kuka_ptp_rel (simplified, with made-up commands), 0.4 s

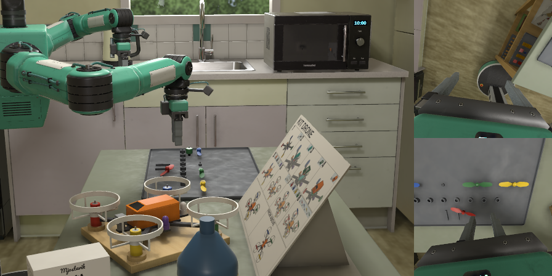R joints 86 68 -85 118 -91 92 51, 493 -346 914, -1 0 -100, -3 -100 0, 35. L joints 108 65 -90 130 106 -97 66, 417 277 1023, 0 0 -100, 0 -100 0, 110. Torso joints 562. Base. Camera 158 -2013 1341, 24 94 -24, 97 -25 -1

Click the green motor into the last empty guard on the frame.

R: PTP_REL {A1 -0.49, A2 -13.52, A3 -1.78, A4 -4.24, A5 -1.86, A6 -1.22, A7 9.27}
L: PTP_REL {A1 0.12, A2 0.02, A3 0.08, A4 0.00, A5 0.15, A6 -0.10, A7 0.02}
SET_torso({t1 -1.0})
